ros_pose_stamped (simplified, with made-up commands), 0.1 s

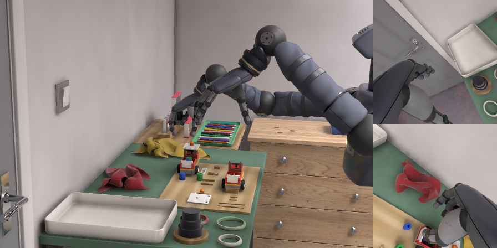R 649 -138 1027, 0 0 -100, 99 -12 0, 29, tips 15 16 125, 15 77 126, 7 44 74, -10 40 66, -21 39 59. L 520 390 1200, 0 0 -100, -100 0 0, 96, tips 15 12 123, 21 -106 124, 4 -106 125, -13 -107 122, -28 -104 102. Camera 533 1865 1550, 5 -97 -24, -100 -6 2
right_pose: {position: {x: 0.6490, y: -0.1384, z: 1.0271}, orientation: {x: 0.749, y: 0.663, z: 0.000, w: 0.001}}
right_gripper: {position: 0.0295}
right_thumb: {thumb_x: 0.0149, thumb_y: 0.0161, thumb_z: 0.1247}
right_index: {index_x: 0.0151, index_y: 0.0775, index_z: 0.1255}
right_middle: {middle_x: 0.0065, middle_y: 0.0437, middle_z: 0.0742}
right_ring: {ring_x: -0.0098, ring_y: 0.0396, ring_z: 0.0659}
right_little: {little_x: -0.0212, little_y: 0.0392, little_z: 0.0594}
left_pose: {position: {x: 0.5204, y: 0.3903, z: 1.2002}, orientation: {x: 0.707, y: -0.707, z: 0.000, w: 0.000}}
left_gripper: {position: 0.0960}
left_thumb: {thumb_x: 0.0151, thumb_y: 0.0120, thumb_z: 0.1231}
left_index: {index_x: 0.0211, index_y: -0.1057, index_z: 0.1242}
left_middle: {middle_x: 0.0040, middle_y: -0.1062, middle_z: 0.1253}
left_ring: {ring_x: -0.0125, ring_y: -0.1069, ring_z: 0.1215}
left_little: {little_x: -0.0281, little_y: -0.1044, little_z: 0.1022}

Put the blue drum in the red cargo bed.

right_pose: {position: {x: 0.6491, y: -0.1383, z: 1.0155}, orientation: {x: 0.749, y: 0.663, z: 0.000, w: 0.001}}
right_gripper: {position: 0.0226}
right_thumb: {thumb_x: 0.0148, thumb_y: 0.0211, thumb_z: 0.1247}
right_index: {index_x: 0.0151, index_y: 0.0725, index_z: 0.1256}
right_middle: {middle_x: 0.0066, middle_y: 0.0437, middle_z: 0.0743}
right_ring: {ring_x: -0.0100, ring_y: 0.0395, ring_z: 0.0657}
right_little: {little_x: -0.0216, little_y: 0.0399, little_z: 0.0590}
left_pose: {position: {x: 0.5203, y: 0.3904, z: 1.2002}, orientation: {x: 0.707, y: -0.707, z: 0.000, w: 0.000}}
